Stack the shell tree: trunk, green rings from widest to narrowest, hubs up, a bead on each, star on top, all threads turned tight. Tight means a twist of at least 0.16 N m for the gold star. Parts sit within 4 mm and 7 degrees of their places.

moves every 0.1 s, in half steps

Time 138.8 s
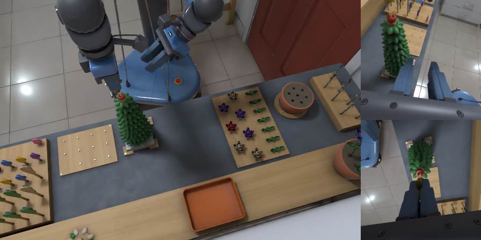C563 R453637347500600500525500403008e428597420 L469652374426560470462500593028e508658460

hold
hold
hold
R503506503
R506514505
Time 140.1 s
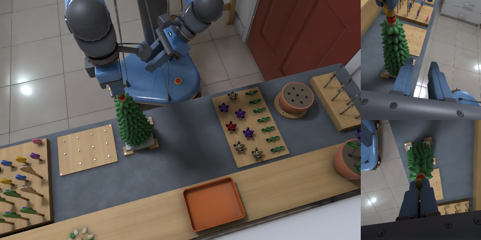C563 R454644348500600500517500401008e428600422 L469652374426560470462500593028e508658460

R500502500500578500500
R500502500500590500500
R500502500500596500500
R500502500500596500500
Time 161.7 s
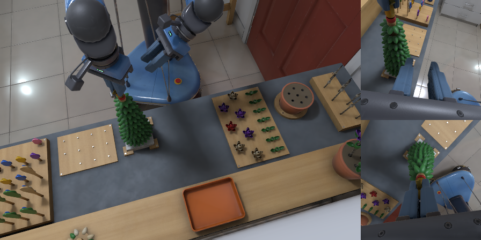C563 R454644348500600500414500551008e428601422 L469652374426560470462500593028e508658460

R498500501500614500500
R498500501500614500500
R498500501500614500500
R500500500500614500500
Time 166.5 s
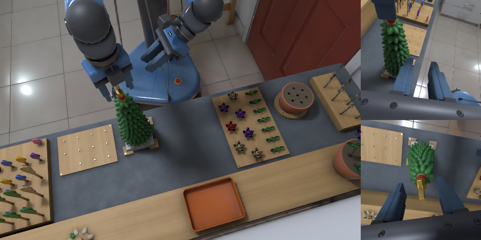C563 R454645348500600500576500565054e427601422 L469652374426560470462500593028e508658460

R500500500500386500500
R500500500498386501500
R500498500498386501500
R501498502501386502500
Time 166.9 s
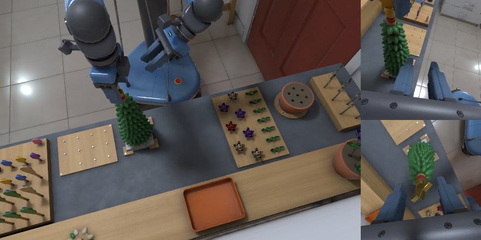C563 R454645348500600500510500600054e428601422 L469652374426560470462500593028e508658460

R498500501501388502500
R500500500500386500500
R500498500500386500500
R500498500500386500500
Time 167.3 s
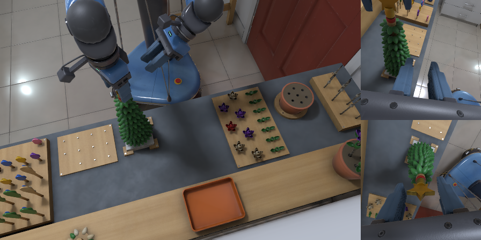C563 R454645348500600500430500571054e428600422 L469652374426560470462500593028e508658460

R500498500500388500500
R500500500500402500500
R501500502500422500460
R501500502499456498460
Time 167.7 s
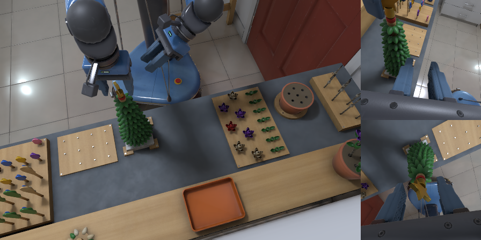C563 R454645348500600500400500501054e428600422 L469652374426560470462500593028e508658460

R500498500499486498460
hold
R498500501500500500460
R499500502500500500472
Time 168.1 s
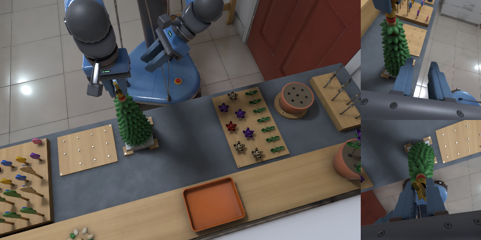C563 R454644348501600500401501488014e427601422 L469652374426560470462500593028e508658460

hold
R500500500
hold
hold
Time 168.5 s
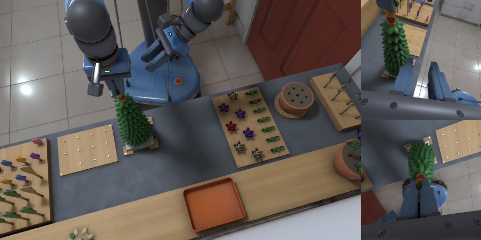C563 R454644348500600500401500488008e428601422 L469652374426560470462500593028e508658460

hold
R498500501500532500505
R498500501500566500500
R498500501500588500500
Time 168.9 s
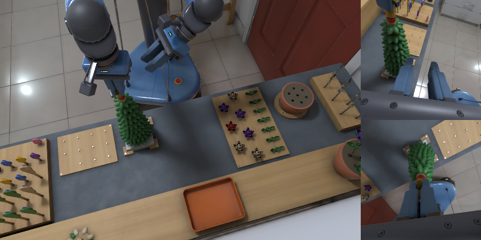C563 R454644348500600500401500513008e428601422 L469652374426560470462500593028e508658460

R498500501500602500500
R500500500500608500500
R500500500500610500500
R498500501500610500500
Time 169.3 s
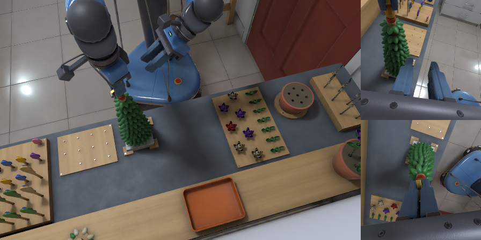C563 R454644348500600500433500574008e428601422 L469652374426560470462500593028e508658460

R498500501500610500500
R498500501500610500500
R500500500500610500500
R500500500499610498500
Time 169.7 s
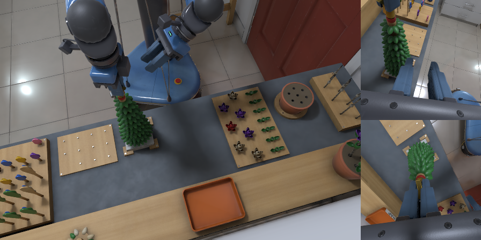C563 R454645348500600500521500598008e428600422 L469652374426560470462500593028e508658460

R498500501499610498500
R498500501500610500500
R500500500500610500500
R500500500500610500500
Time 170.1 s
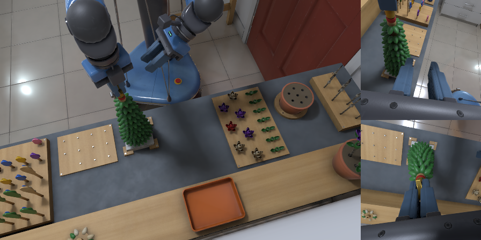C563 R454645348500600500587500549008e428601422 L469652374426560470462500593028e508658460

R498500501500608500500
R498500501500610500500
R498500501500610500500
R498500501500610500500
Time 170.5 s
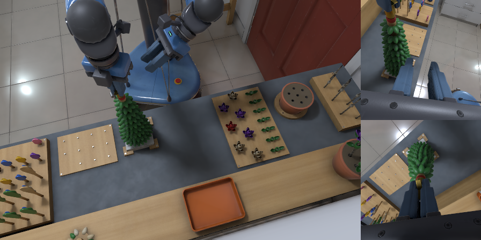C563 R454645348500600500598500478008e428601422 L469652374426560470462500593028e508658460

R498500501500610500500
R498500501500610500500
R500500500500608500500
R500500500500594500500
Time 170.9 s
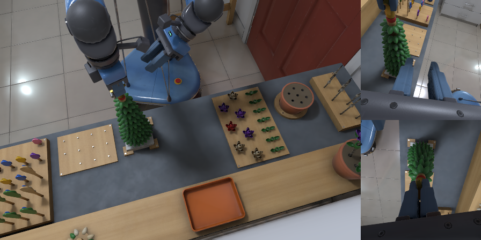C563 R454645348500600500540500408008e428600422 L469652374426560470462500593028e508658460

R498500501500576500500
R498500501500546500500
R500500500500518500505
R500500500498506501505
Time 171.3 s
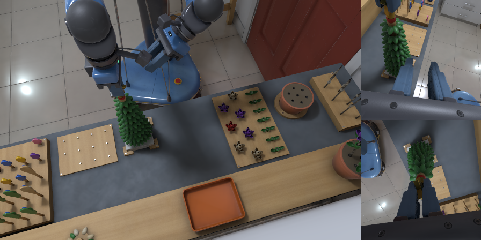C563 R454645348500600500507500400012e428600422 L469652374426560470462500593028e508658460

hold
R500500500500504500500
hold
hold
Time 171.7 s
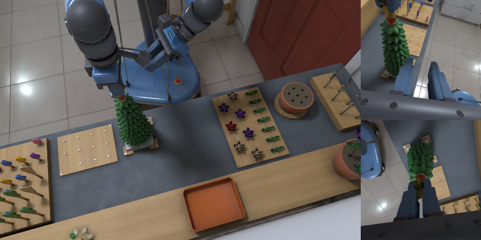C563 R454645348500600500506500400012e428601422 L469652374426560470462500593028e508658460

hold
R500500500500502500528
hold
hold
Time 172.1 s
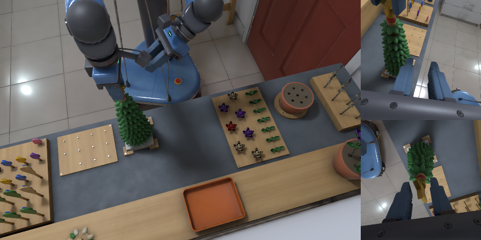C563 R454645348500600500506500400040e428601422 L469652374426560470462500593028e508658460

hold
R500492500
R500480500498502499500
R498466501495502497500
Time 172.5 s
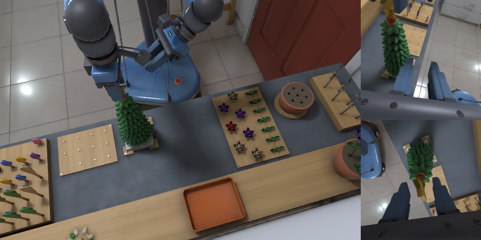C563 R454643347500600499505499400040e428601422 L469652374426560470462500593028e508658460

R497454497491500497500
R491450492484500495500
R484458488477502492500
R471466488472504490500
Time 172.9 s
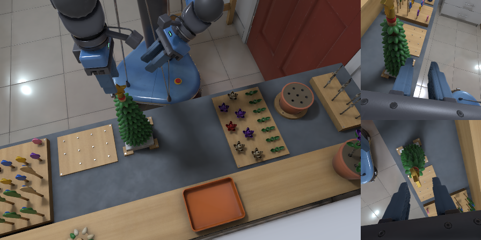C563 R452633346505599487504487401040e426606423 L469652374426560470462500593028e508658460

R460468491469504488500
R449474499467502489500
R442482509468498491500
R446488515472496492500
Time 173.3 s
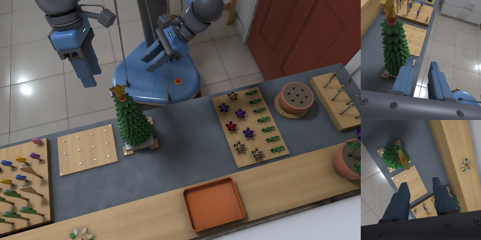C563 R443628345511593466500465406040e418621429 L469652374426560470462500593028e508658460

R460492514479496492500
R478496509486498494500
R490500503
hold
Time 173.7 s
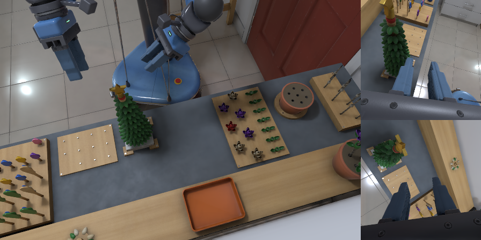C563 R435626348517586453500452412040e413629434 L469652374426560470462500593028e508658460

hold
hold
hold
hold
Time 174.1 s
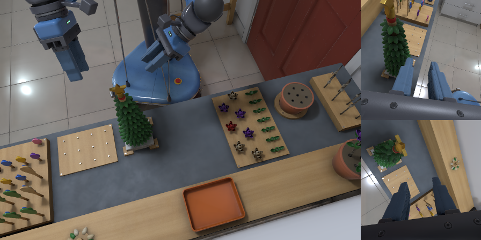C563 R435626348517587453500452412040e413628434 L469652374426560470462500593028e508658460

hold
hold
hold
hold
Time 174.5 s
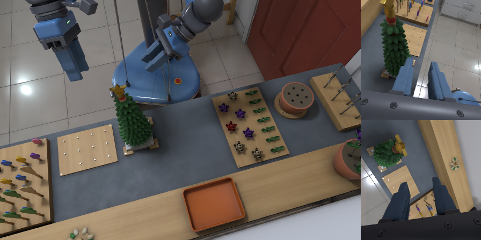C563 R435626348517587453500452412040e413628434 L469652374426560470462500593028e508658460

hold
hold
hold
hold
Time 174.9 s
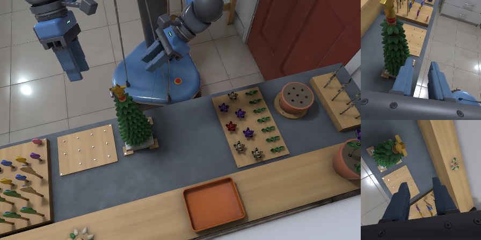C563 R435626348517587453500452412040e413628434 L469652374426560470462500593028e508658460

done
